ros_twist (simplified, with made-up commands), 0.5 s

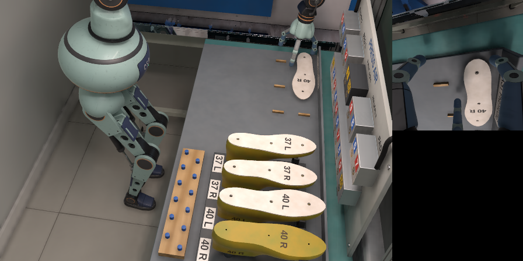R 631 164 40, -8 -3 -100, 76 -64 -4, 131, tips 0 -74 146, 64 37 147, -63 36 147. Base. Camera 474 -1305 1137, -11 67 -74, 99 16 0

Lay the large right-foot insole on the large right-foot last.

twist: {linear: {x: -0.043, y: -0.010, z: -0.009}, angular: {x: 0.00, y: 0.00, z: 0.00}}
gripper: {position: 0.132}
thumb: {thumb_x: 0.000, thumb_y: 0.000, thumb_z: 0.000}
index: {index_x: 0.000, index_y: 0.000, index_z: 0.000}
middle: {middle_x: 0.000, middle_y: 0.000, middle_z: 0.000}
cmd_vel: {linear: {x: 0.000, y: 0.000}, angular: {z: 0.000}}
